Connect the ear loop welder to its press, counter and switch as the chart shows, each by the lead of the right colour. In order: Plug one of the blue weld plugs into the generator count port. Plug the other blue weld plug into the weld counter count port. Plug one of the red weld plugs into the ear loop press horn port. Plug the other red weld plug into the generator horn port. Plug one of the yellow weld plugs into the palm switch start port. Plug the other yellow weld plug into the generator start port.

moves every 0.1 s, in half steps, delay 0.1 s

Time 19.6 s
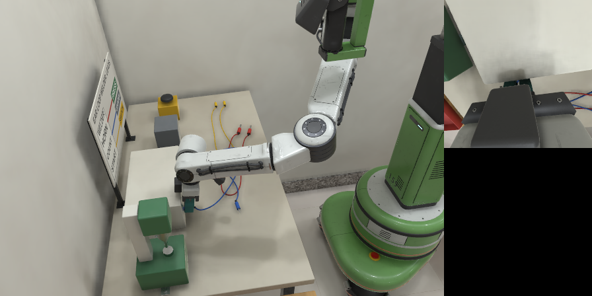C540 R458723432484599497488501599011e546646419

hold
hold
R502498502
R500498500500500498512
hold
hold
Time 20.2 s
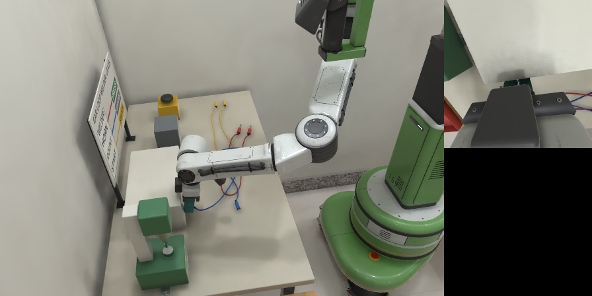C540 R457723432483598497487501599011e547647419

hold
hold
R500500502
hold
hold
hold
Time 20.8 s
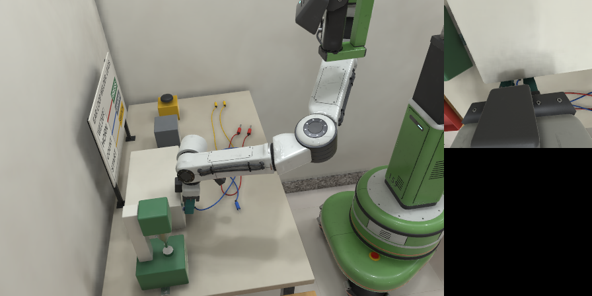C540 R458723432483599497487501599023e547646419

R502492500500500500504e501490496
R504482501e505486493
R511472502500494500500e510482490
R519468503500486500500
R529470505500470500500
R540476507500454500500
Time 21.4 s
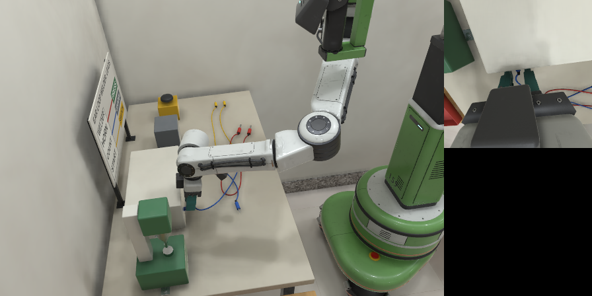C540 R460718433483598496483501599027e549643417

R549488511500438500500
R555500512500426500500e531510494
R557506514500422500500e530514497
R559508513500420500500e529520501
R562508515500420500500e529526503
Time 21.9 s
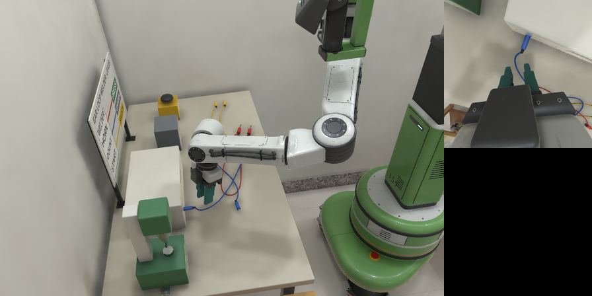C540 R472716435487598488433501574027e557644415

R560506515500420500500e529530505
R560506515500420500500e528534509
R559506513500420500500e530536511
R554508515500428500500e528534511
R545506512500438500500
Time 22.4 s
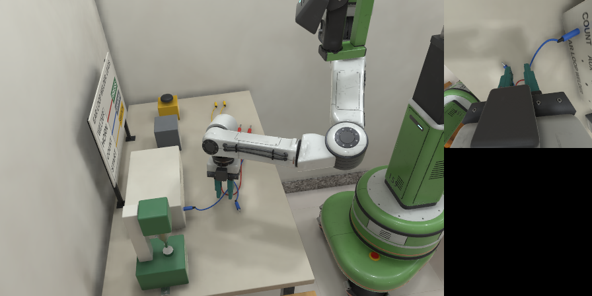C540 R488717439498598482401500512027e565653417

R532502510500456500500
R521502506500472500500
R511502504
R504500501500496498500
hold
